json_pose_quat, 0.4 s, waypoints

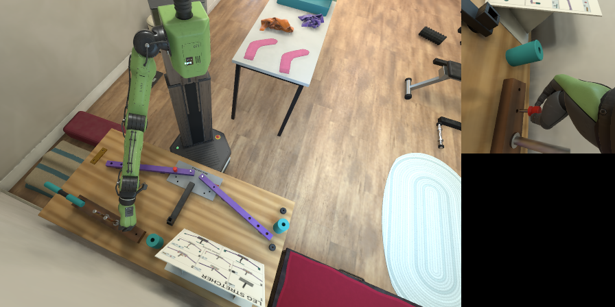R 622 -495 95, 7 -61 -79, 99 12 0, 6, tips 15 31 124, 16 61 125, 7 44 67, -10 40 60. Base. Camera 939 -154 1139, -44 21 -88, 34 94 5
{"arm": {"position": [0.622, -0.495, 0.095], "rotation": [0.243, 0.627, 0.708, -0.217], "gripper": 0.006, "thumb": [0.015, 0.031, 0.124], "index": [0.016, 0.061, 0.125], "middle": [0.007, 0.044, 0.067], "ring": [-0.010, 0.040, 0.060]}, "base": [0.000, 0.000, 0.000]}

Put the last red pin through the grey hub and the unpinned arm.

{"arm": {"position": [0.627, -0.415, 0.143], "rotation": [0.249, 0.593, 0.739, -0.202], "gripper": 0.000, "thumb": [0.019, 0.064, 0.109], "index": [0.021, 0.029, 0.109], "middle": [0.007, 0.044, 0.064], "ring": [-0.010, 0.042, 0.056]}}
